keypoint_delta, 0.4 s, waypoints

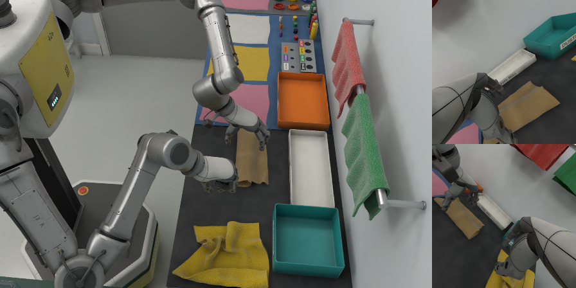R 9 894 596, 5 100 1, 99 -5 16, 24, tips 14 23 134, 16 78 135, 7 47 81, -11 43 71. L 88 963 805, 2 100 0, -100 2 9, 91, tips 10 3 134, 25 -103 136, 7 -105 135, -12 -106 131. Base. Camera 1036, 0 77 64, 100 0 0

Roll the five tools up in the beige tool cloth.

R500500500504500501496500499t500500500i500500500m500500500r500500499 L500500500511500500489500502t500494500i500502500m500504500r500504500 B500500500
